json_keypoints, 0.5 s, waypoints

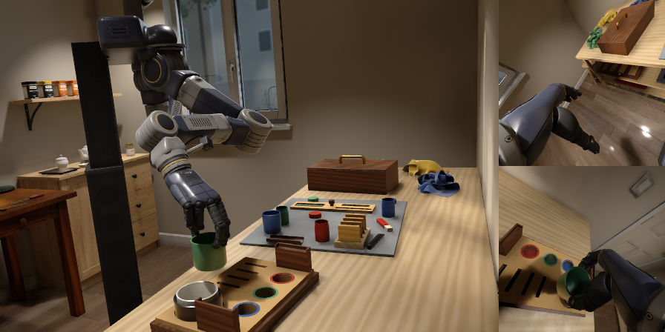R 72 -631 158, 0 1 -100, 43 -90 -1, 60, tips 15 8 124, 24 83 125, 7 82 125, -10 43 56, -22 42 51. L 306 333 265, 0 0 -100, -97 -25 0, 96, tips 15 12 123, 21 -106 124, 4 -106 125, -13 -107 122, -28 -104 102. Base. Camera -69 -1398 432, 29 94 -18, 95 -31 -9
{"right": {"points": [71.3, -631.8, 277.6, 54.5, -594.5, 158.0, 88.7, -666.7, 157.3], "thumb": [15.5, 7.7, 124.4], "index": [24.1, 82.9, 125.3], "middle": [6.5, 82.4, 124.9], "ring": [-10.1, 43.0, 55.8], "little": [-21.9, 41.9, 51.2]}, "left": {"points": [306.2, 333.3, 384.5, 249.8, 318.9, 264.6, 362.2, 347.6, 264.4], "thumb": [15.0, 12.0, 123.1], "index": [21.1, -105.7, 124.2], "middle": [4.0, -106.2, 125.3], "ring": [-12.6, -106.9, 121.5], "little": [-28.2, -104.4, 102.2]}, "base": [0.0, 0.0, 0.000]}

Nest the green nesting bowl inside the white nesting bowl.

{"right": {"points": [36.6, -664.3, 251.5, 23.5, -633.9, 131.7, 49.7, -693.7, 131.4], "thumb": [16.5, 29.7, 122.4], "index": [22.8, 71.5, 124.3], "middle": [6.3, 70.9, 122.9], "ring": [-10.2, 43.3, 55.5], "little": [-21.1, 41.1, 51.0]}, "left": {"points": [306.3, 333.2, 384.5, 249.8, 318.8, 264.7, 362.2, 347.5, 264.4]}, "base": [-0.1, 0.0, 0.000]}
